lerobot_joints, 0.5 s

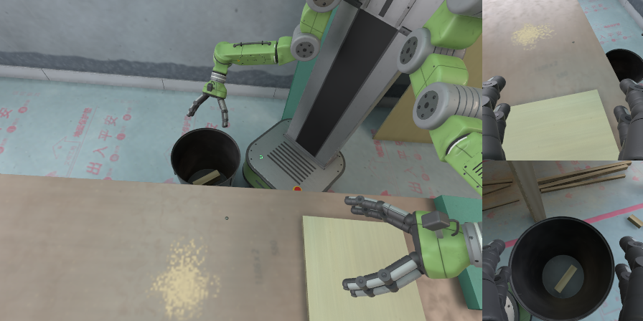R joints 57 -22 10 84 74 -89 16, 358 -294 579, 63 34 -69, 48 -88 0, 126, tips 18 -74 147, 18 74 147, -18 74 147, -18 -74 147. L joints 39 -8 85 37 104 -139 63, 532 324 963, 43 -60 -67, -85 -52 -8, 126, tips 18 74 147, 18 -74 147, -18 -74 147, -18 74 147. Torso joints 624. Camera 773 230 1404, -40 -31 -86, -72 69 9
{"right_j1.pos": 57.2, "right_j2.pos": -21.6, "right_j3.pos": 9.6, "right_j4.pos": 84.0, "right_j5.pos": 74.3, "right_j6.pos": -88.9, "right_j7.pos": 16.0, "right_grip.pos": 100, "right_thumb_x.pos": 18.4, "right_thumb_y.pos": -74.3, "right_thumb_z.pos": 146.6, "right_index_x.pos": 18.4, "right_index_y.pos": 74.0, "right_index_z.pos": 146.7, "right_middle_x.pos": -18.4, "right_middle_y.pos": 74.3, "right_middle_z.pos": 146.8, "right_ring_x.pos": -18.4, "right_ring_y.pos": -74.3, "right_ring_z.pos": 146.8, "left_j1.pos": 38.9, "left_j2.pos": -8.1, "left_j3.pos": 85.3, "left_j4.pos": 36.9, "left_j5.pos": 104.3, "left_j6.pos": -139.0, "left_j7.pos": 63.3, "left_grip.pos": 100, "left_thumb_x.pos": 18.4, "left_thumb_y.pos": 74.0, "left_thumb_z.pos": 146.6, "left_index_x.pos": 18.4, "left_index_y.pos": -74.1, "left_index_z.pos": 146.5, "left_middle_x.pos": -18.4, "left_middle_y.pos": -74.1, "left_middle_z.pos": 146.5, "left_ring_x.pos": -18.4, "left_ring_y.pos": 74.1, "left_ring_z.pos": 146.5, "t1.pos": 624.2}

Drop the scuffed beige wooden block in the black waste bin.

{"done": true}
